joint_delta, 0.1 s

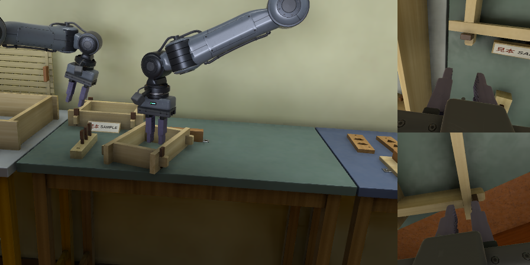R joints -10 52 -86 120 19 -67 83, 20 -176 94, 1 0 -100, -23 -97 0, 24. L joints -8 12 -27 101 -55 -99 81, 281 155 114, 1 28 -96, -5 -96 -28, 34. Torso joints 676. Base. Camera -1070 -367 484, 95 6 -31, 9 -99 6

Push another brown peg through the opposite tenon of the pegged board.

R524440493496507441464500 L500500501500500500499500 B500500500
